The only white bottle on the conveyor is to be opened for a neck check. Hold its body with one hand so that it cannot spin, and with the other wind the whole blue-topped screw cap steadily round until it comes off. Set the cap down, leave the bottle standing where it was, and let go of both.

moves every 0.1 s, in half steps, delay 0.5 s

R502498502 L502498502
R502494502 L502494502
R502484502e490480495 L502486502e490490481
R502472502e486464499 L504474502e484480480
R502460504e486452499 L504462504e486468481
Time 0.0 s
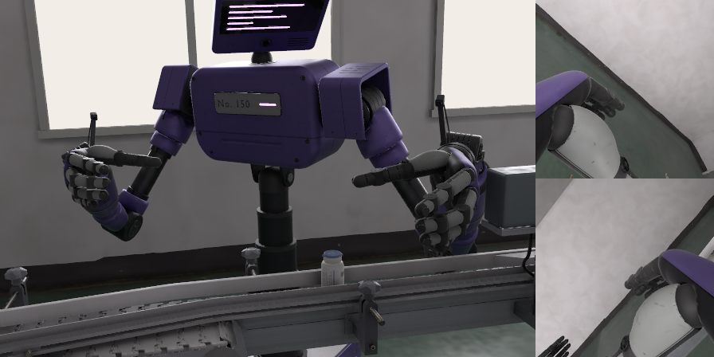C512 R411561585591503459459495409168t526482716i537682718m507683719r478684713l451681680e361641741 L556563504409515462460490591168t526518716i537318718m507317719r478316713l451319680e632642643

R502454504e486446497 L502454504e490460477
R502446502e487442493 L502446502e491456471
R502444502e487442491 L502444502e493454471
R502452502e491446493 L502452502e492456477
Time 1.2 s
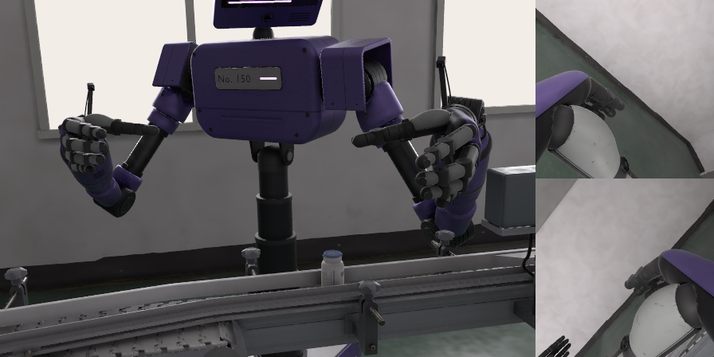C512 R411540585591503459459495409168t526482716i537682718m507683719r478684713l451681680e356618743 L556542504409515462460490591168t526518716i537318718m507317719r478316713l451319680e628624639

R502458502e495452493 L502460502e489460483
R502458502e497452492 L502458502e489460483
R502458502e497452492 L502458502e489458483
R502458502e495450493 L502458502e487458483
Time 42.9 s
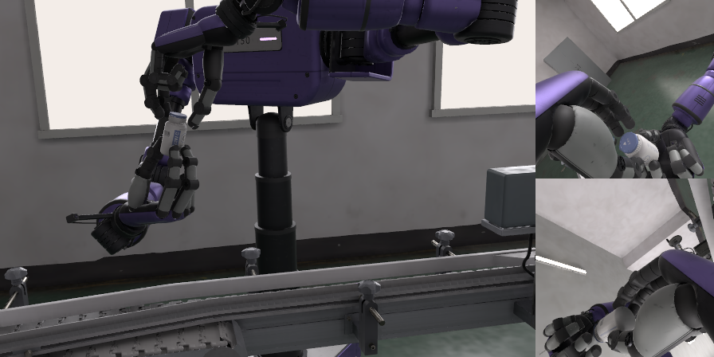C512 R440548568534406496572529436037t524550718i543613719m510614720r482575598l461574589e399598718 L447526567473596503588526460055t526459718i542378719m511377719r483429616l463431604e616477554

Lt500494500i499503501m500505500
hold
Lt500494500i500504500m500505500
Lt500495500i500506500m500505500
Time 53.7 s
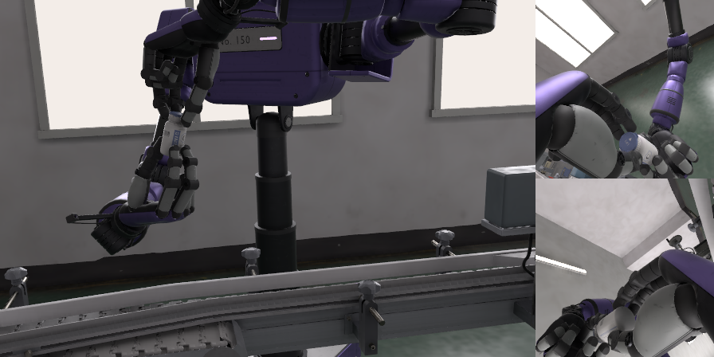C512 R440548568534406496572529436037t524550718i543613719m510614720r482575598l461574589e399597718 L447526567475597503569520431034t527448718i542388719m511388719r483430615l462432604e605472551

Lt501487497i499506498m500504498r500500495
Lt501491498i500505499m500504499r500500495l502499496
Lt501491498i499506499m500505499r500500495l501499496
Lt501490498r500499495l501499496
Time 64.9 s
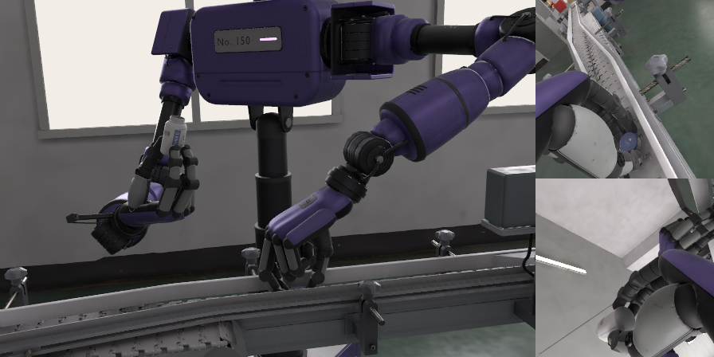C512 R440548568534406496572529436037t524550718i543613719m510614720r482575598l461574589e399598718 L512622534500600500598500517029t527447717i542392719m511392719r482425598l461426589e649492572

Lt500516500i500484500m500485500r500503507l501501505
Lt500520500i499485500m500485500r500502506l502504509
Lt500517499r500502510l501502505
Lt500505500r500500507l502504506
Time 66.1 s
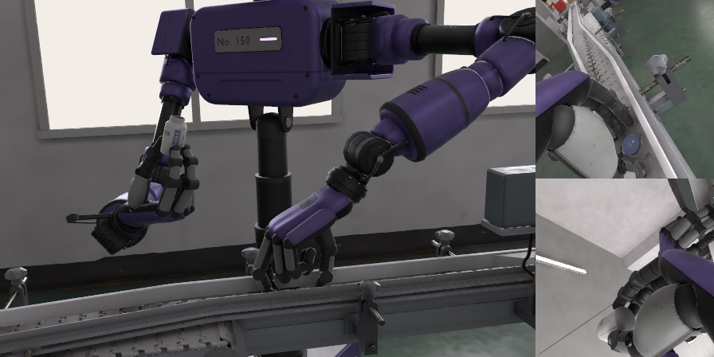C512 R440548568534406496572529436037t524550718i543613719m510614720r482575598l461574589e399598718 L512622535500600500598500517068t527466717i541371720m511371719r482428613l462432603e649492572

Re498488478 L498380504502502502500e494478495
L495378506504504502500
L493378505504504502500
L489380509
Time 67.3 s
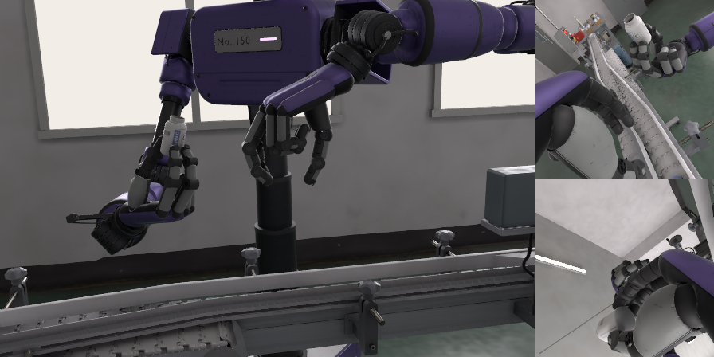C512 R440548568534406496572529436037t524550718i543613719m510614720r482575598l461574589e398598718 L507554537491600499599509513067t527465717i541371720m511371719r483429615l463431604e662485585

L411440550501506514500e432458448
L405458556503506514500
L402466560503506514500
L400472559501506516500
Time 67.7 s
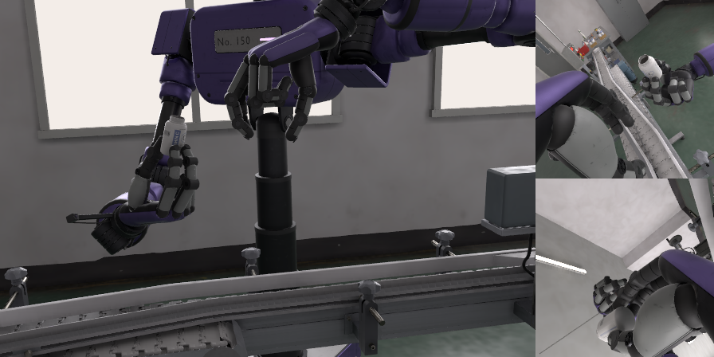C512 R440548568534406496572529436037t524550718i543613719m510614720r482575598l461574589e398598718 L497531542485599500598515510067t527465717i541371720m511371719r483429615l463431604e659480581

L402478558500506518500e424476453
L407490556500508518500e424482455
L421510547501506516500e431490462
L443542531
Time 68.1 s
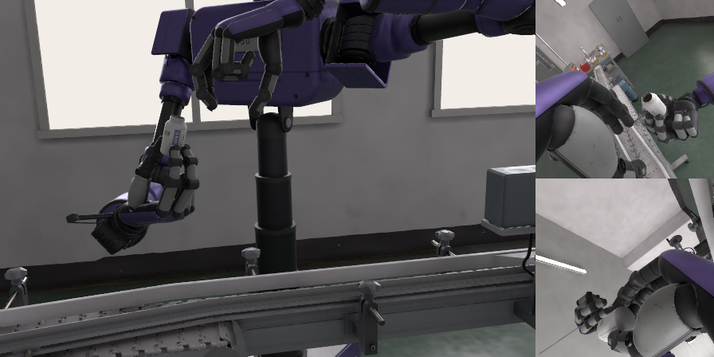C512 R440548568534406496572529436037t524550718i543613719m510614720r482575598l461574589e398598718 L477519553477597502597522506067t527465717i541371720m511371719r483429615l463431604e648472573

L462560517
L475560510
L483550507
L487540507
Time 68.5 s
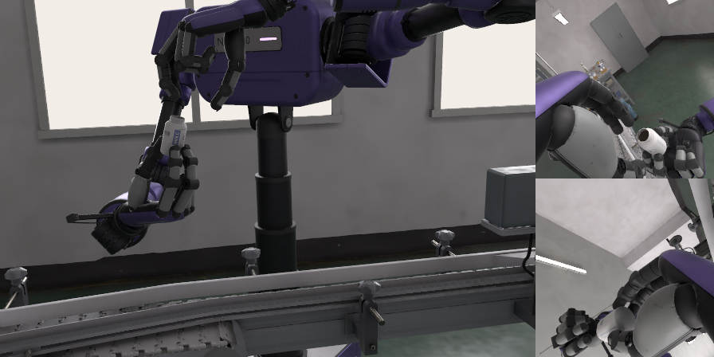C512 R440548568534406496572529436037t524550718i543613719m510614720r482575598l461574589e398598718 L456516564470595504595530501067t527465717i541371720m511371719r483429615l463431604e635466565

L491526505
L498512504
hold
hold
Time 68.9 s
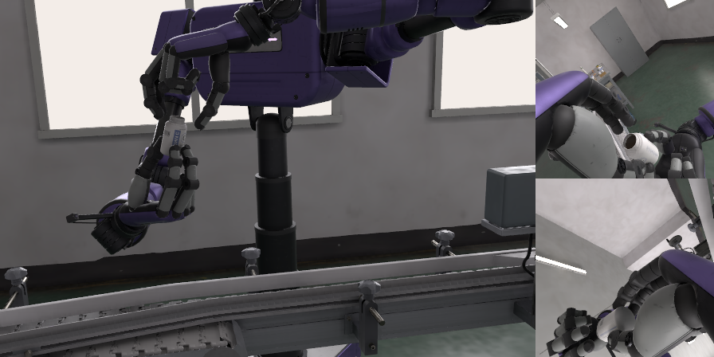C512 R440548568534406496572529436037t524550718i543613719m510614720r482575598l461574589e398598718 L448527567468595504595532501067t527465717i541371720m511371719r483429615l463431604e627467560

hold
L500500504
Lt500497500i500504500m500504500
Lt500496500i500506500m500505500
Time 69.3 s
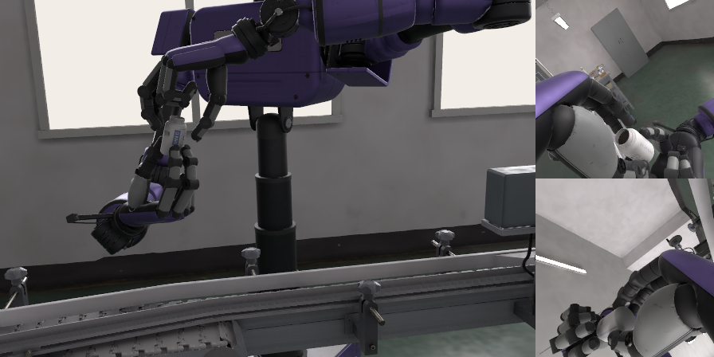C512 R440548568534406496572529436037t524550718i543613719m510614720r482575598l461574589e398598718 L446533567466594504594534501067t527465717i541371720m511371719r483429615l463431604e625469559

Lt500496500i500506500m500505500
Lt499496500i500506500m500505500
L502498504t499497500i500506500m500505500
Lt500496500i500506500m500505500
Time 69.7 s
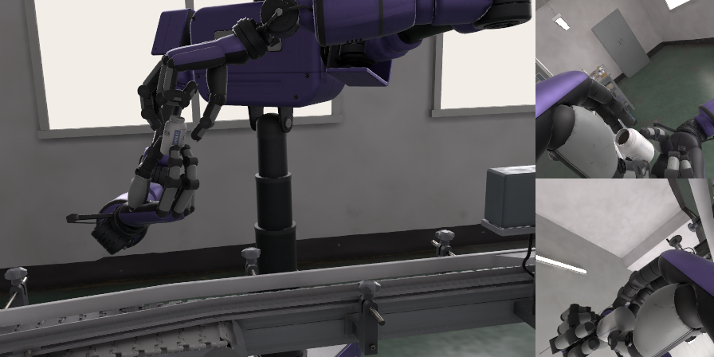C512 R440548568534406496572529436037t524550718i543613719m510614720r482575598l461574589e398598718 L446533567466594504594534501067t527465717i541371720m511371719r483429615l463431604e625469559

Lt500496500i500506500m500505500
Lt500496500i500500499m500505500
Lt500496500i500499499m500505500
Lt500496500m500505500
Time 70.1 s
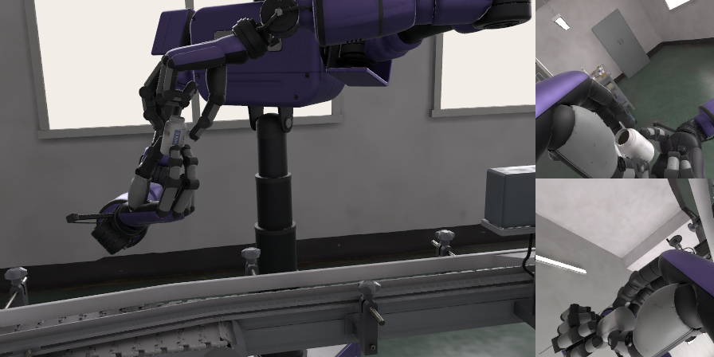C512 R440548568534406496572529436037t524550718i543613719m510614720r482575598l461574589e398598718 L446533567466594504594534501055t526460718i541380720m511378719r483429615l463431604e625469559

Lt500496500m500500499
Lt500499500m500502499
Lt500494499i499502500m500505499r500500498l501500498
Lt501490498i499505499m500508498r500500495l501499495
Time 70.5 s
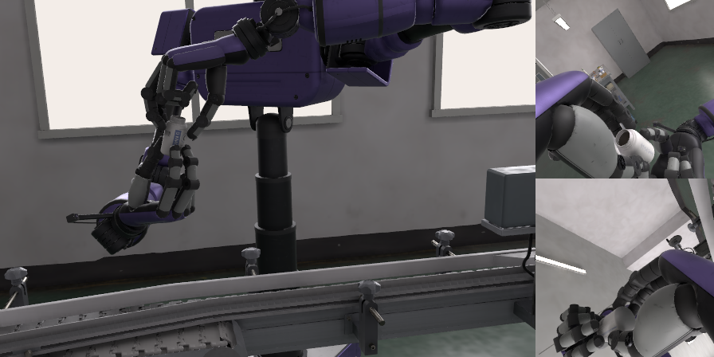C512 R441548568534406496572529436037t524550718i543613719m510615720r482575598l461574589e398598718 L446533567466594504594534501046t526456718i542383720m511384719r483429615l463431604e625469559

Lt501488497i499506499m500508497r500500495
Lt501487497i499506499m500509497r500500495l501499496
Lr500499495l501499496
Lm499509497r500499495l501499496
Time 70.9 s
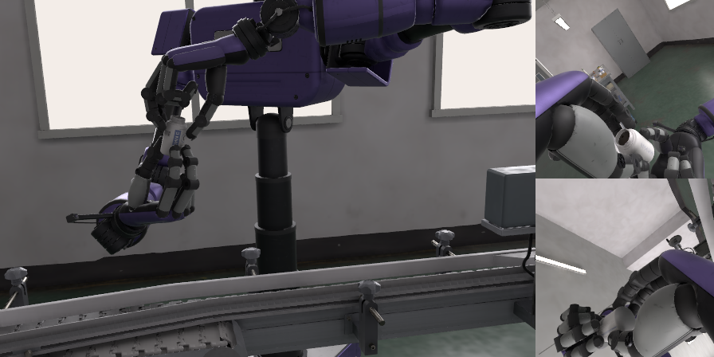C512 R440548568534406496572529436037t524550718i543613719m510615720r482575598l461574589e398598718 L446533567466594504594534501044t526453718i542381719m511384720r483429615l463431604e625469559

Lr500499495l500499496
Lr500499495l500499496
hold
Rt503527493i497487497m500486495 Li500506499r499499496l500499496
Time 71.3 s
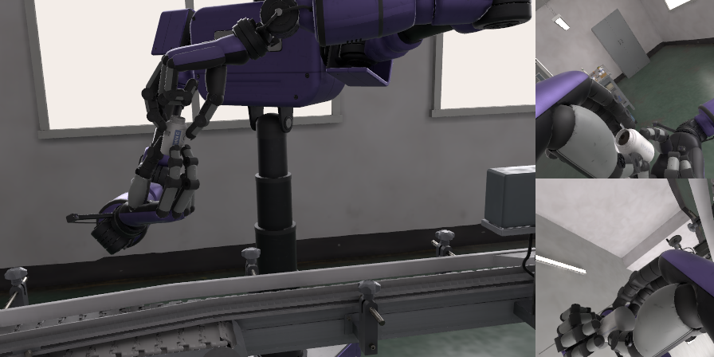C512 R441548568534406496572529436037t524550718i543613719m510615720r482575598l461574589e398598718 L446533567466594504594534501041t527452717i541383719m511386720r483429610l463430599e625469559

Rt500503500i500499500m500498500l500500501
Rt500499500i500501500m500501500l500500501 Lr499498497l500499498
Rt500498500i500503500m500503500l501500500
Rt500497499i500503499m500503499l501500500 Lt500487497r500497499
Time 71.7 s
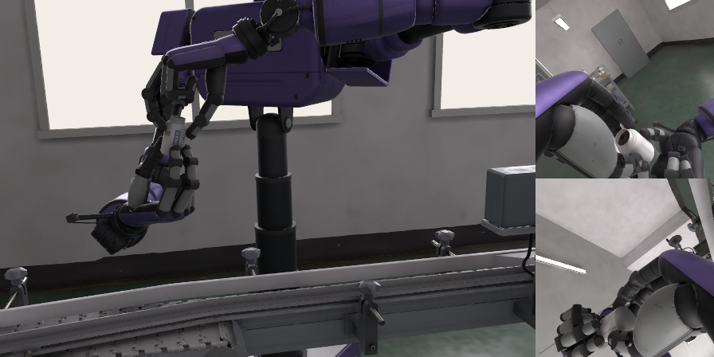C512 R441548568534406496572529437037t524550718i543613719m510615720r482575598l461574589e398598718 L446533567466594504594534501041t526452717i541383719m511386720r483428603l462429593e625469559

Rt501493499i500506499m500506499r500499503l501499502
Rt501486500i499515500m501515499r501496506l500499505
Rt501489500i499511500r500496511l502496509
Rt501494500i499506500m501505500r500499508l501498505
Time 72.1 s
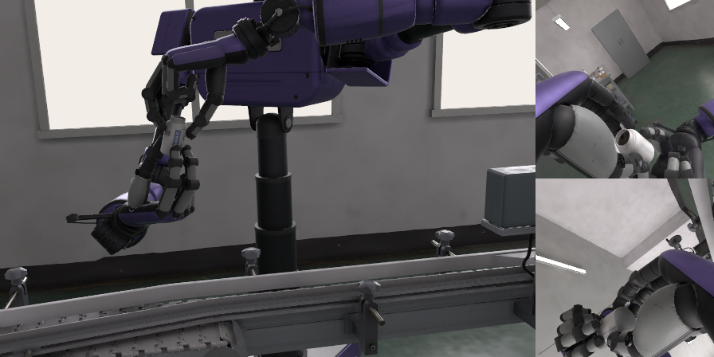C512 R440548568534406496572529437041t524548718i543615720m509616720r482576598l461574589e398598718 L446533567466594504594534501041t527452718i542383719m511386720r482427599l462427590e625469559

Rt501499500i499500500r500499505l502496506
Rr500500504l501497505 L506484503500498500500e481492492
L516458503500494498500e492480499
Rr500500504l501500503 L530434501500488498500e505478507
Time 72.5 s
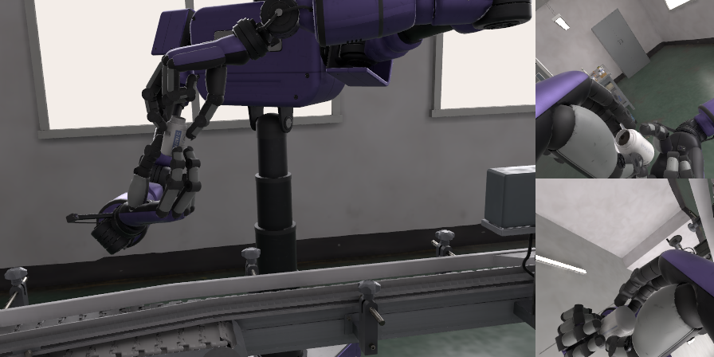C512 R440548568534406496572529436064t525537718i543627719m510628719r483572603l461572593e398598718 L446533567466594504594534501041t527452718i542384719m511386719r483425598l461427589e625469559

Rr500500503l501501502 L546426498498482496500e517476514
Rr500499503l501501502 L563440492499472492500
L581476487501460488500
L590506480503452488500
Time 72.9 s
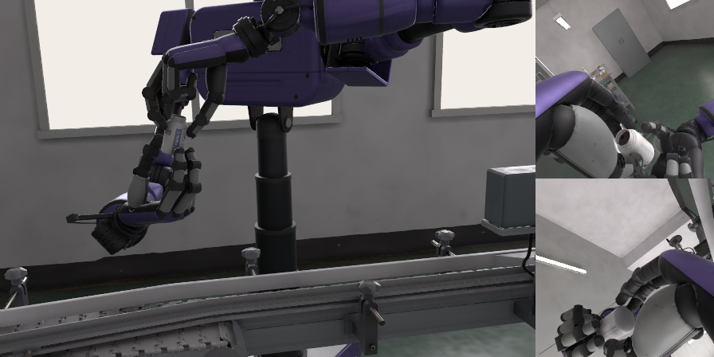C512 R440548568534406496572529436069t526534718i542629719m510630719r483571611l462567601e398598718 L447531567466594504594534502041t527452718i542384719m511386719r483425598l461427589e626469560

L594520476503450486500
L597522475503450484500e511500509
L597522475504450482500e504490504
L597522475506450482500e494486499
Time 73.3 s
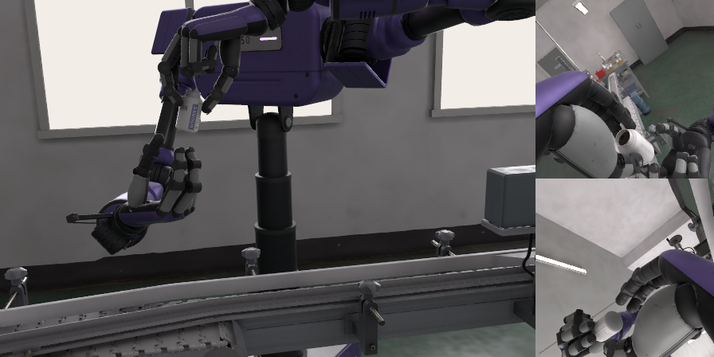C512 R440548568534406496572529436069t526534718i541629719m511630719r483571615l463568604e399598718 L458518565469595498593531520041t527452718i542384719m511386719r483425598l461427589e635464565

L595522472506450482500
L593524472508450481500
L587528474510450481500
L581530475510450483500
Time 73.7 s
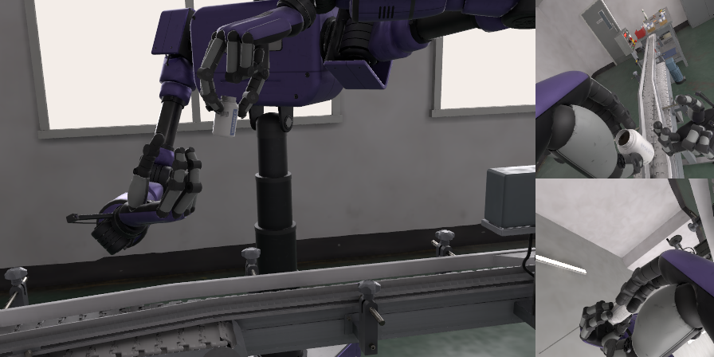C512 R441548568534406496572529436069t526534718i541629719m511630719r483570616l463568604e398598718 L477522559475596491582526552041t526452718i542384719m511386719r483425598l461427589e647469573

L576534477510448483500e451468463
L570538478511448485500e445466461
L562542479511448487500e443466459
L562554481509456487500e451482463
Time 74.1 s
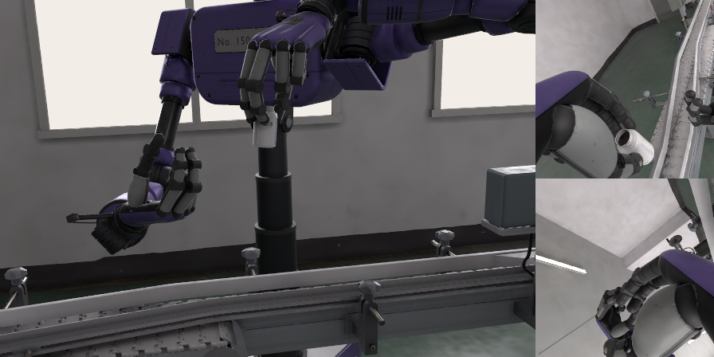C512 R441548568534406496572529436069t526534718i541629719m511630719r483570616l463568604e398598718 L500528552486598489553517583041t526452718i542384719m511386719r483425598l461427589e653471577

L564572482507470489500
L562594483505482490500
L551610489503488494500
L531618495500490496500e482522480
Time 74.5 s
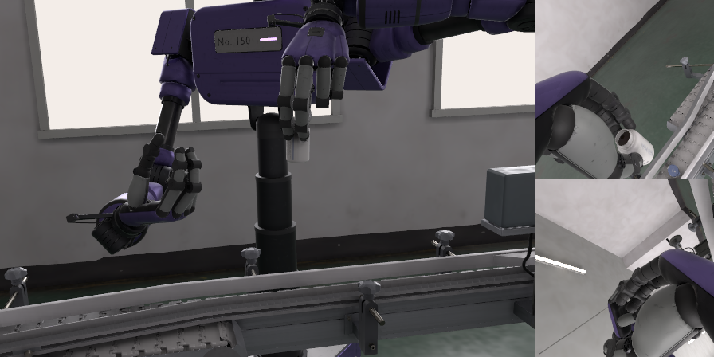C512 R441548568534406496572529436069t526534718i541629719m511630719r483570616l463568604e398598718 L515535547493599493522509597041t527452718i542384719m511386719r483425598l461427589e652471577

L514622499498490496500e457510462
L506620503498490498500e446508455
L504618504500490498500e440512450
L504610504500490500500e440518452
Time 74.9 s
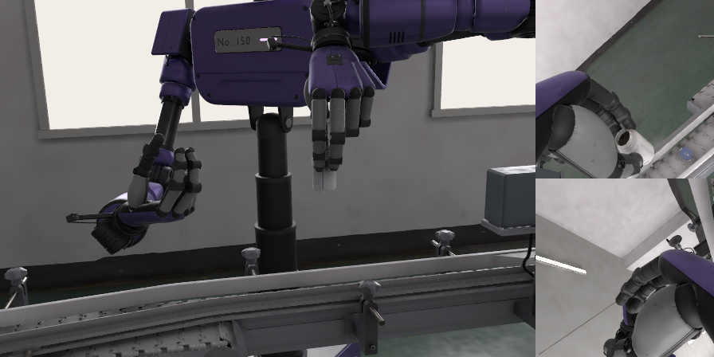C512 R441548568534406496572529436069t526534718i541629719m511630719r483570616l463568604e398598718 L529553542498600499496501600041t526452718i542384719m511386719r483425598l461427589e653475577

L502594504500492500500e446516457
L502584504e447514461
L502570504500498500500t499487497m500507498r499499499e459512468
L502556504e468516475
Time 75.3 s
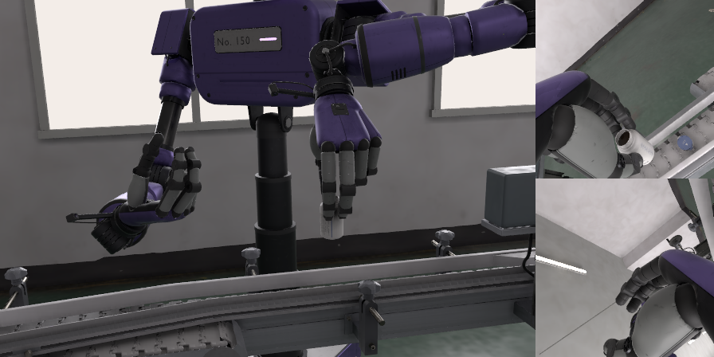C512 R440548568534406496572529436069t526534718i541629719m511630719r483570616l463568604e398598718 L532580542500600500489500599041t526452718i542384719m511386719r483425598l461427589e651480574

Re500492476 L503546506e477528484
L502528502e481524486
L502510502500500502500
hold
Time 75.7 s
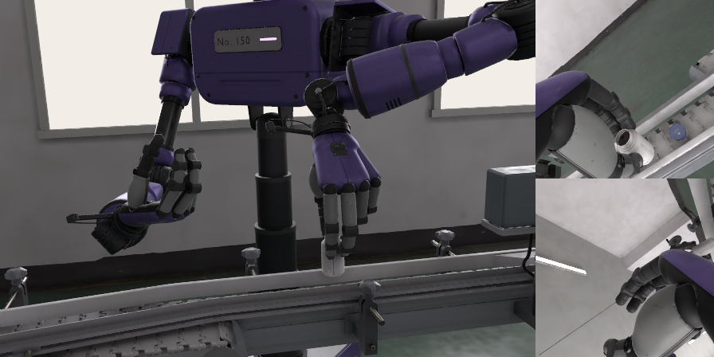C512 R440548568534406495572529436069t526534718i541629719m511630719r483570616l463568604e398598719 L532598542501600500484500599041t526452718i542384719m511386719r483425598l461427589e643485568

L502498502
hold
hold
hold
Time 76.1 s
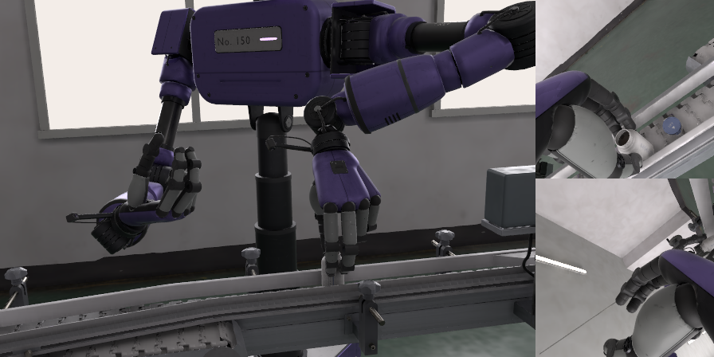C512 R440548568534406496572529436069t526534718i541629719m511630719r483570616l463568604e399598718 L532608542501600500484500599041t526452717i542384719m511386720r482424598l461427589e640489566

hold
L502504502
L502508502
L502510502
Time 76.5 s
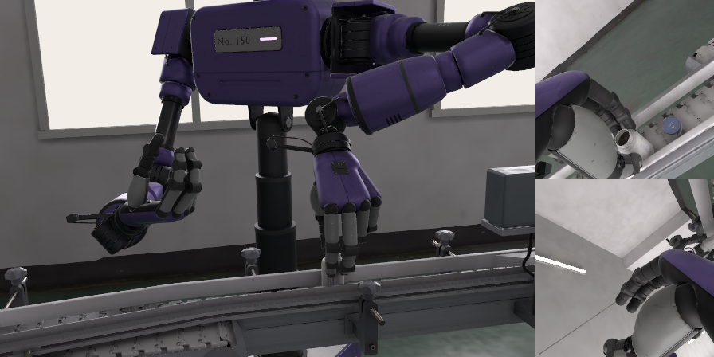C512 R440548568534406496572529436069t526534718i541629719m511630719r483570616l463568604e399598718 L532609542500600500484500599041t526452717i542384719m511386720r482424598l461427589e641490566

L502508502
R502496504 L502496502t501487497
L502496502
hold
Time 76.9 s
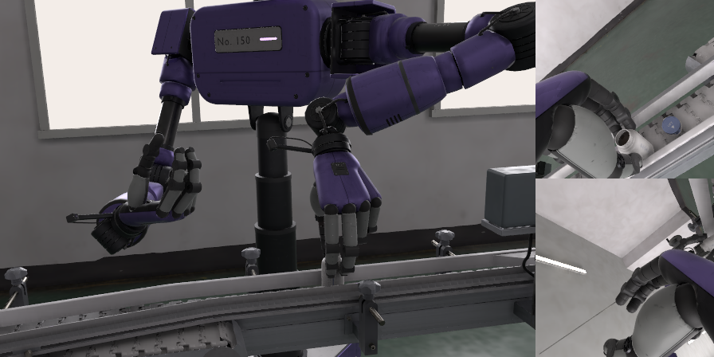C512 R440548568534406496572529436069t526534718i541629719m511630719r483570616l463568604e399598718 L532610542500600500484500599041t526452717i542384719m511386720r482424598l461427589e641490566

hold
hold
hold
Lt501490498i499504499m500506498
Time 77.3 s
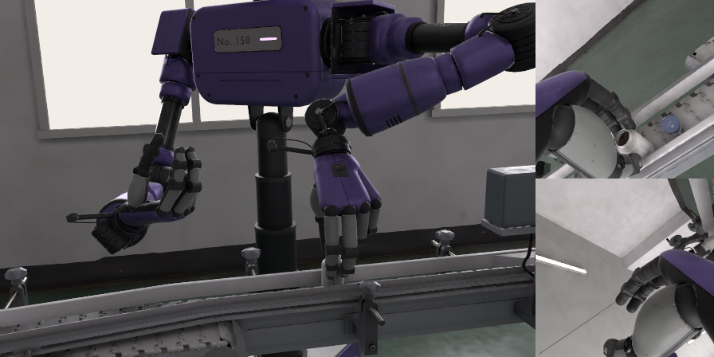C512 R440548568534406496572529436069t526534718i541629719m511630719r483570616l463568604e399598718 L532610542500600500484500599041t526452717i542384719m511386720r482424598l461427589e641490566

Lt500497499i500501499m500502499
Lt500501500i500499500m500499500l500500501
Lt500502500i500498500m500498500l500500501
Lt500503500i500497500m500497500l501500500
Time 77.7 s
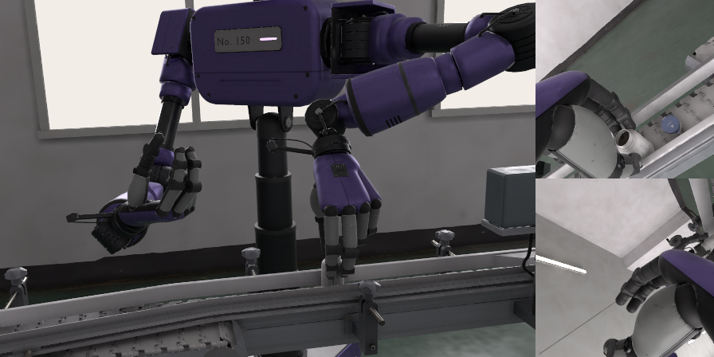C512 R440548568534406496572529436069t526534718i541629719m511630719r483570616l463568604e399598718 L532610542500600500484500599041t526452717i542384719m511386720r482424598l461427589e641490566

Lt500504500i500496500m500496500l501500500
Lt500510500i500490500m500487500r501504505l501503506
Lt500508500i500492500m500489499r500502505l500501506
Lr500503511l501501507
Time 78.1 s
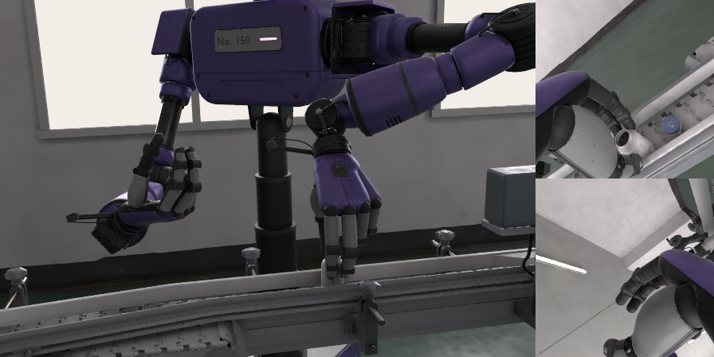C512 R440548568534406496572529436069t526534718i541629719m511630719r483570616l463568604e399598718 L532610542500600500484500599044t526454718i542383719m511385720r482424598l461427590e641490566

Lm500499500r500501507l501501503
L502494502r500501504l501500504
L502474502r500500504l501500503
L502448502l501500503
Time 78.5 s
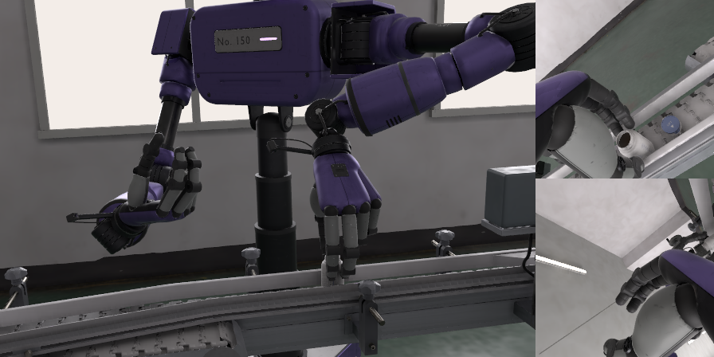C512 R440548568534406496572529436069t526534718i541629719m511630719r483570616l463568604e399598718 L532610542500600500484500599060t526461718i542375719m511375720r483427601l461429593e641490566

L502424502r500500504l501500503
Re498488478 L502410502r500501503l501501502e500472500
L502408502e494466497
L502410500r500501502l501501501
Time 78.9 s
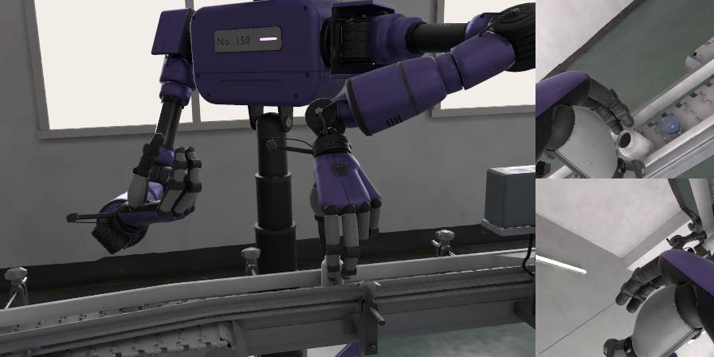C512 R440548568534406496572529436069t526534718i541629719m511630719r483570616l463568604e399598718 L532609542500600500484500599066t526464718i542372719m511372719r483428609l461429599e641490566

L502418502l501501501
R502500502 L502428502l501501501
L502438500
L502448500
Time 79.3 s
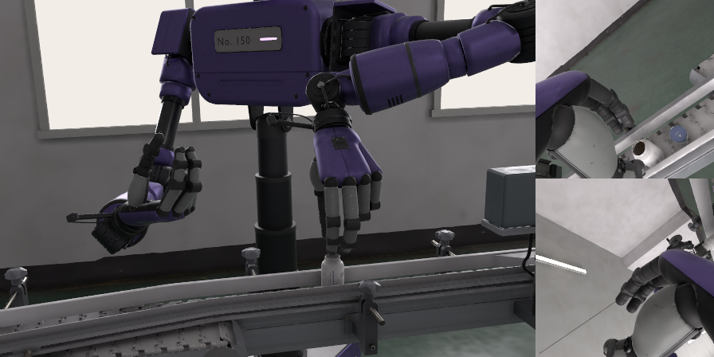C512 R441548568534406496572529436069t526534718i541629719m511630719r483570616l463568604e398598718 L532592542499600500484500599066t526464718i542372719m511372719r483429614l462430603e646487570

L502470502
hold
L502500502
hold
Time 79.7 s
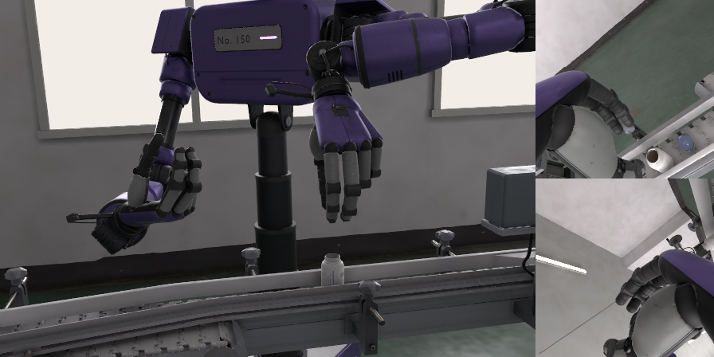C512 R440548568534406496572529436069t526534718i541629719m511630719r483570616l463568604e399597718 L532575542499600500484500599066t526464718i542372719m511372719r483430616l463431604e649482573

hold
hold
hold
hold
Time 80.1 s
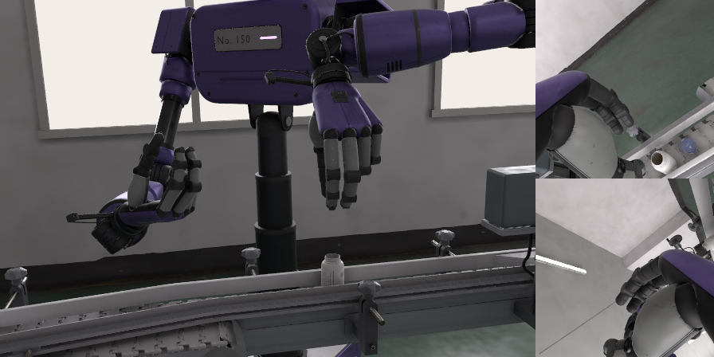C512 R440548568534406496572529436069t526534718i541629719m511630719r483570616l463568604e399597718 L532570542500600500484500599066t526464718i542372719m511372719r483430616l463431604e650481573

hold
hold
hold
hold
